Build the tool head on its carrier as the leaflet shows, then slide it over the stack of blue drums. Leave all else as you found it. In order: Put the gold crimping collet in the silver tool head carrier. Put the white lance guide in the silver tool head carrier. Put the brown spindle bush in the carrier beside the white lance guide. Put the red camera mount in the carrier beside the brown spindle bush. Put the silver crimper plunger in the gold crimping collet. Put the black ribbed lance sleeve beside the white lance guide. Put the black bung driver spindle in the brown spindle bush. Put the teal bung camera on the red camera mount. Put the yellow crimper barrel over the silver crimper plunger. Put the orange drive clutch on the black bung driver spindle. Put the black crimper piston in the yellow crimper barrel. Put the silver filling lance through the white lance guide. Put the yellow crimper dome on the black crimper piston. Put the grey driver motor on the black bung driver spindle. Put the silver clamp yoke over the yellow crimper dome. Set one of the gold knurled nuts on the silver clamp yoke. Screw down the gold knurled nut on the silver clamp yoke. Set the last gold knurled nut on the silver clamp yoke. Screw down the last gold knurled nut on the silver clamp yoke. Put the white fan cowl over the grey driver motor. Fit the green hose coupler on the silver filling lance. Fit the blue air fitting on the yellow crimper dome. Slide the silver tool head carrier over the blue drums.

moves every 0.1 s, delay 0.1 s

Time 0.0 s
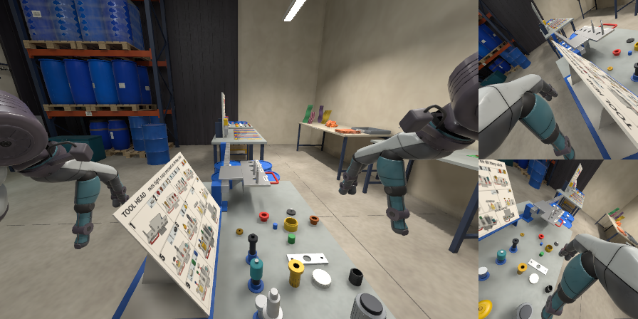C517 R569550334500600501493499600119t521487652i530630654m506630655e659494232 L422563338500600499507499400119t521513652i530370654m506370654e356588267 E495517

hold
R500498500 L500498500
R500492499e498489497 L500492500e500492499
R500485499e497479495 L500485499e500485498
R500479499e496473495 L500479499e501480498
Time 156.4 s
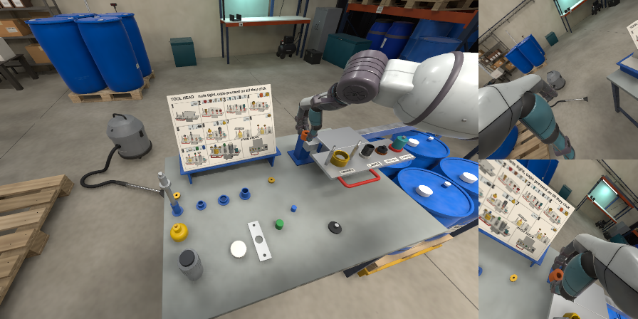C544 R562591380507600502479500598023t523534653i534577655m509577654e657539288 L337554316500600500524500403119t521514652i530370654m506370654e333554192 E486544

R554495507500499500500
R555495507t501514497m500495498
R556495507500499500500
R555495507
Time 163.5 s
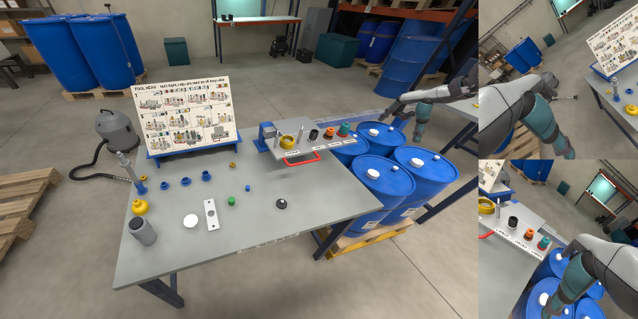C544 R645591387504600499473502596085t522486652i521629653m508555593e670537253 L337553317500600500525500403119t521514652i530370654m506370654e332554193 E486544

hold
hold
hold
hold
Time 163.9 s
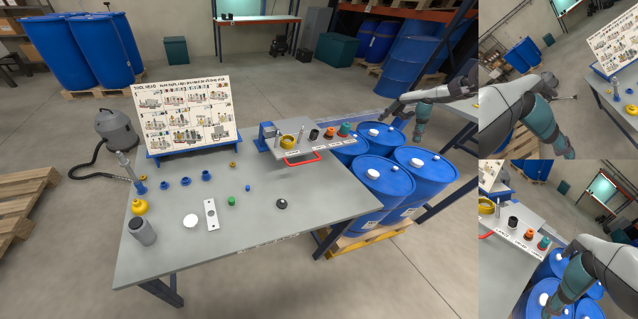C544 R645590387504600498473503596085t522486652i521629653m508555593e672537251 L337554316500600500525500403119t521514652i530370654m506370654e334554192 E486544

hold
hold
hold
R491501497500499500500t499506501i500499500
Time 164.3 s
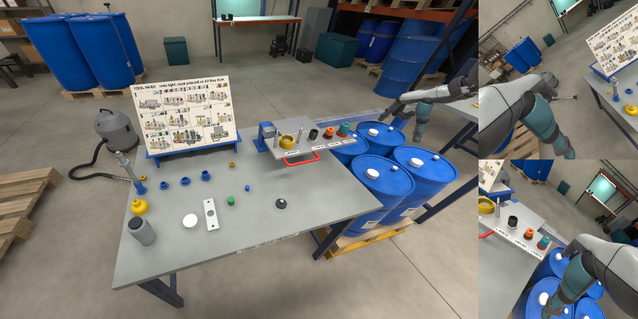C544 R645591387504600498473503596085t522486652i521629653m508555593e671537252 L337553316500600500525500403119t521514652i530370654m506370654e333554192 E486544

R481502492500498500500t499509501i500495501
R468505486500496500500t500511501i500493502
R458508481500495501500t500510500i500491501
R452511478500494501500t500511500i500490501
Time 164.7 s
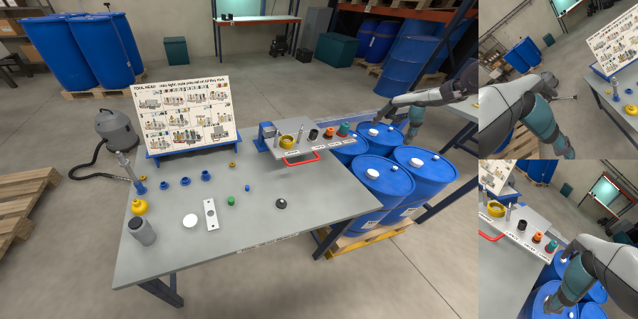C544 R635592383504600499469502595071t522497653i521623654m508555593e672537250 L337553316500600500525500403119t521514652i530370654m506370654e333554192 E486544

R450513478500493501500t500511500i500490500
R449513478499493501500t500511500i500490500
R449514479499493501500t500511500i500489500
R449513479500493501500t500511500i500489500e500504505
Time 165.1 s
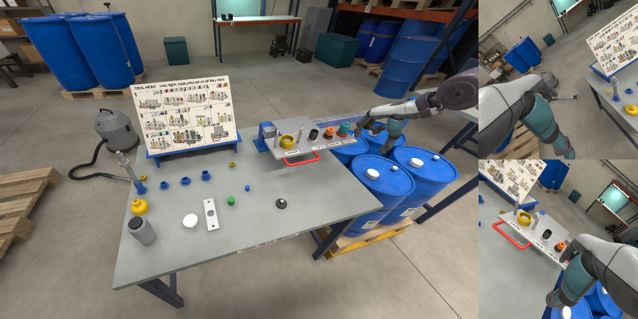C544 R614597374504600499460502592051t522511653i522609655m508555593e672536248 L337554316500600500525500403119t521514652i530370654m506370654e333554192 E486544

R449514478500494502500t500510500i500490500
R450513478500494502500t500508500i500490500
R450514478499493501500t500499500i500498500
R450514479499493501500t500504499i500494499m500500497
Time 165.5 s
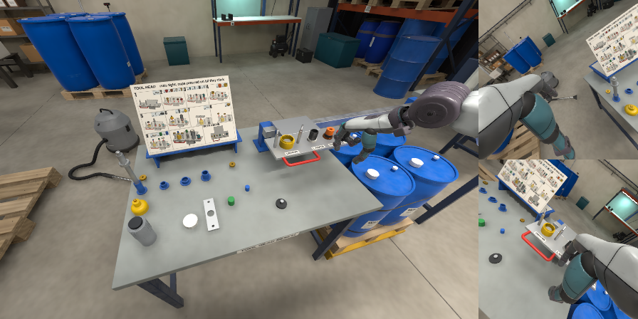C544 R592603364503600500452502587033t522522653i522596655m508555593e672537251 L337553316500600500525500403119t521514652i530370654m506370654e333554192 E486544

R450515480500494501500t499500500i500497500m500500499
R450516480500494501500t500501500i500498500
R450517481500493501500t501506500i501493500m500500499
R450519482500493501500t501500500i500499500m500500501
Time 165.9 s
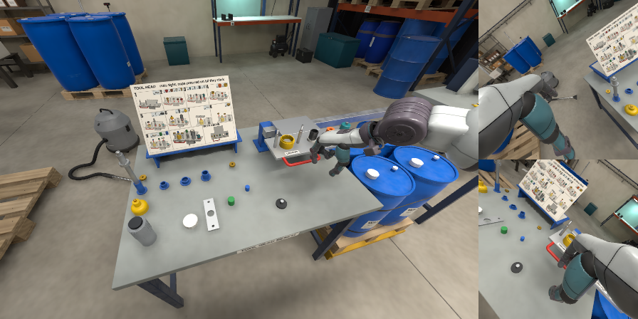C544 R570610356502600500443501582031t521523653i522593655m509554592e670539258 L337553316500600500525500403119t521514652i530370654m506370654e333554192 E486544

R452521484500494501500t500505499i500494499m500500499
R460523490500494501500t500498500i500502500m500500502
R469527496499495501500i500502500m500500501e489508528
R479536501500495501500
